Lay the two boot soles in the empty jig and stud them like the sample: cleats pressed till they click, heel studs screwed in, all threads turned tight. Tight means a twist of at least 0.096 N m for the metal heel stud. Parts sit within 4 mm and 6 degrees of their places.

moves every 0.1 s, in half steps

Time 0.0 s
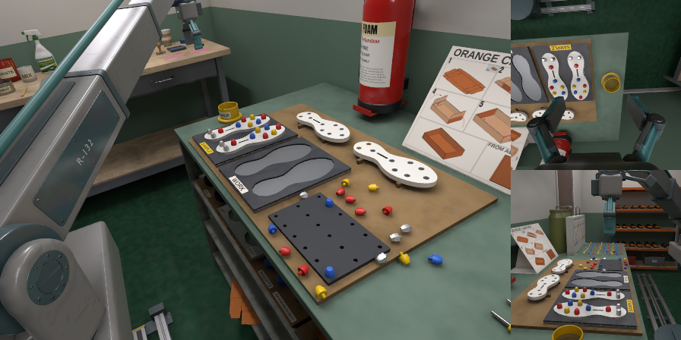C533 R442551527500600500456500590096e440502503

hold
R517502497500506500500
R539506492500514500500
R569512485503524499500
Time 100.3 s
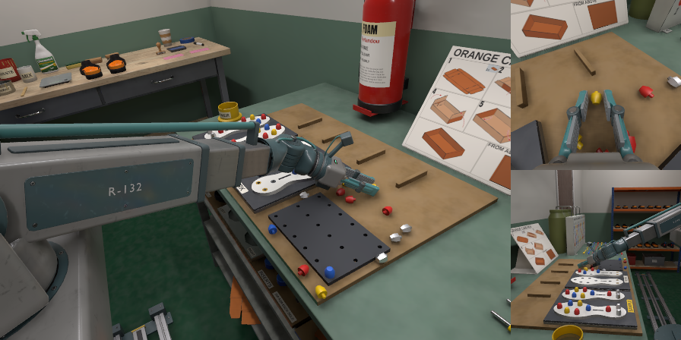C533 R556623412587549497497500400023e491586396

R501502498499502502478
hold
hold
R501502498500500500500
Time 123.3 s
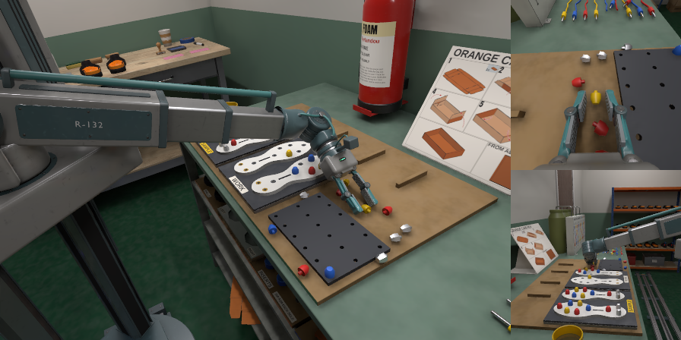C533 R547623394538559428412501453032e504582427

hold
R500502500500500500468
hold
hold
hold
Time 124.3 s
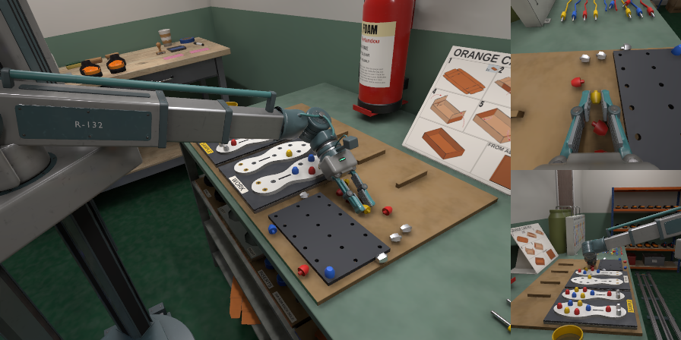C533 R547623394538558428411500454017e504582427

R502488501503500499500
R498472503512502496500
R493460510524506492500
R485452519539510487500
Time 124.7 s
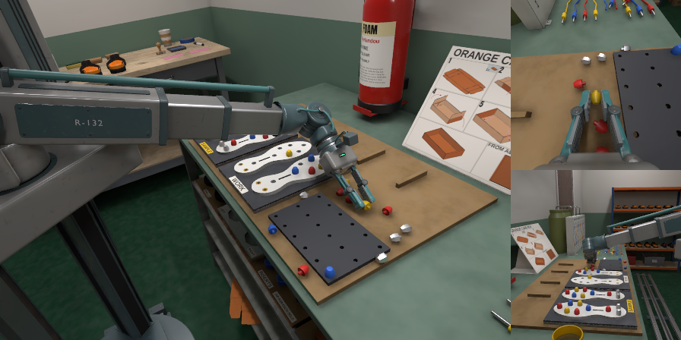C533 R547620395538562431411505455017e503577426

R479454529550514485500
R472458539558516485500
R468466546561516487500
R467472550561516490500
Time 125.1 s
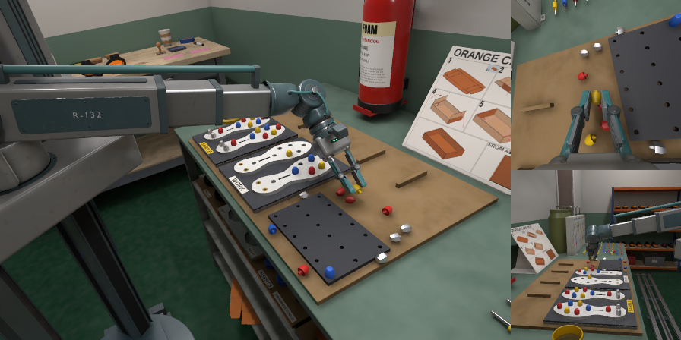C533 R544613400539576447409523465017e498563421

R463476552561516490500
R462482554560518492500
R461486556561518494500
R460490558562520497500
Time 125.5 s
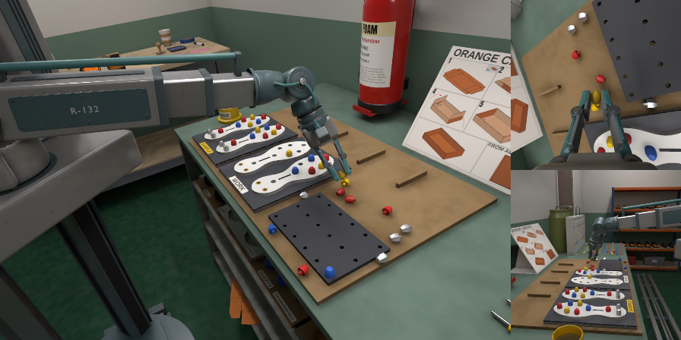C533 R536609410539589477408538489017e490555416

R459492559562520497500
R458494561562522500500
R456496560563524503500
R455500561562526507500
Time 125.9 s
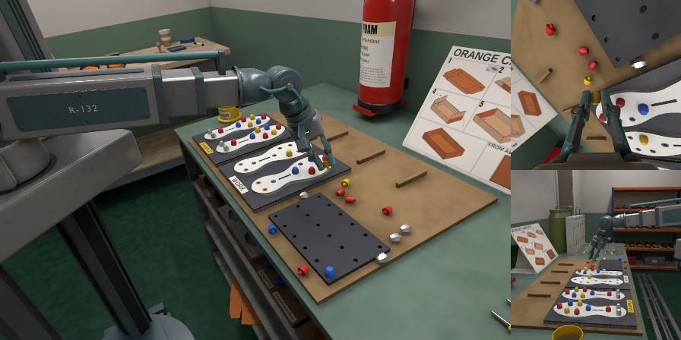C533 R529608421539592505409538515017e483552411

R455504561561526509500
R456508564562528512500
R457512563562528514500
R458520561560530518500
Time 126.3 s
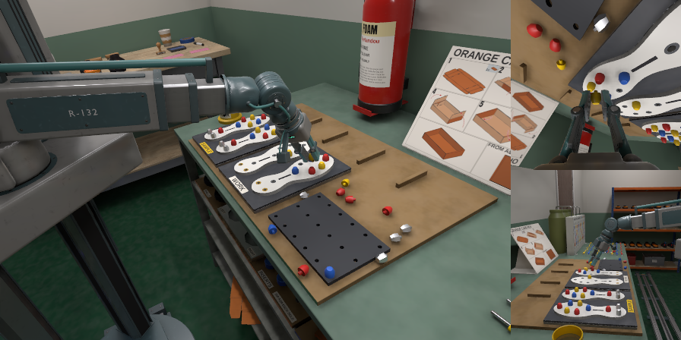C533 R522609432537587532412522542017e477555407

R461526553555528519500
R470530538537520517500
R482528524
R491520511506502506500
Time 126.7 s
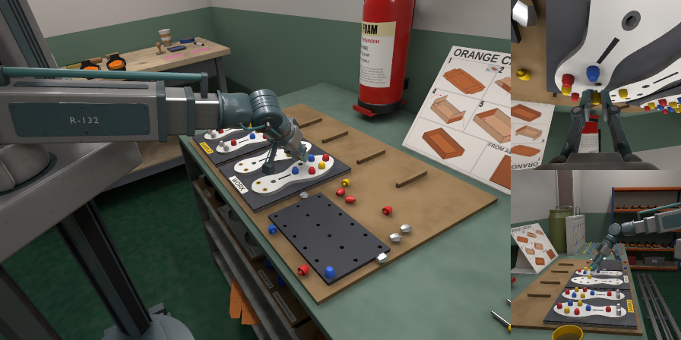C533 R516613439534581548417501556017e473562405

R497510505
hold
hold
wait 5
R500504500
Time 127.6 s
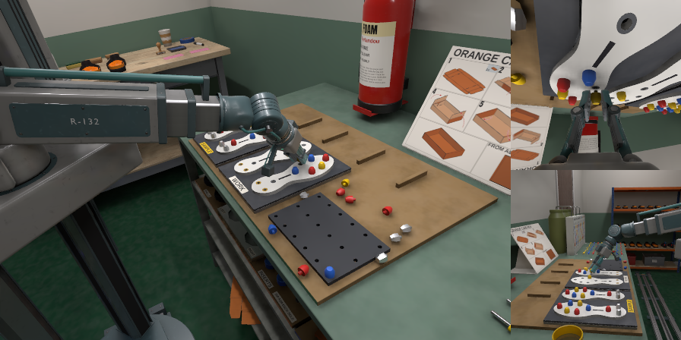C533 R516615440533581549417500556017e473563405

R500508500
R500510500
R500510500
R500510500
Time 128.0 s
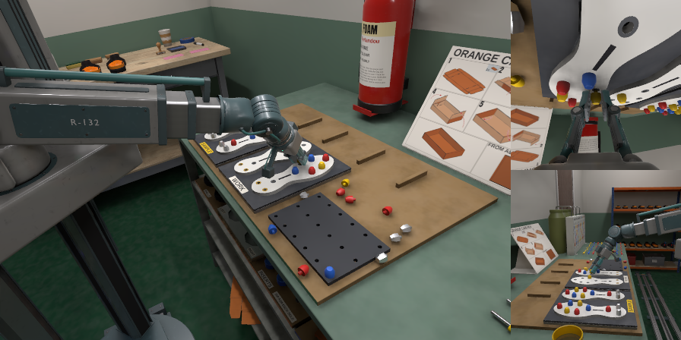C533 R516616440533581549417500556017e473564405

R500508500
R500506500
hold
hold
R500502500500500500510
